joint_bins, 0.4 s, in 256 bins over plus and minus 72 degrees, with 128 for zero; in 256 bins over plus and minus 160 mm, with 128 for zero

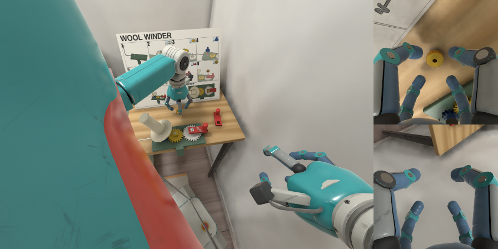R joints -4 2 -45 119 0 -74 43, 315 11 954, 46 46 -76, 88 -12 46, 56, tips 0 -35 123, 34 0 123, 0 34 123, -34 0 123. L joints -1 5 15 91 5 -92 138, 323 397 796, 0 1 -100, 89 -45 0, 48, tips 0 30 123, 31 0 122, 0 -31 123, -31 0 123. Torso joints 617. Base. Head 54 54. Camera 119 59 1206, 35 47 -81, 81 -59 0

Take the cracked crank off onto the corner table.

128 128 128 128 128 128 128 114 128 128 128 128 128 128 128 128 128 128 128 128 124 138 109 143 139 118 95 112 128 129 128 127 128 128 128 128 128 128 128 128 128 128 128 128 128 128
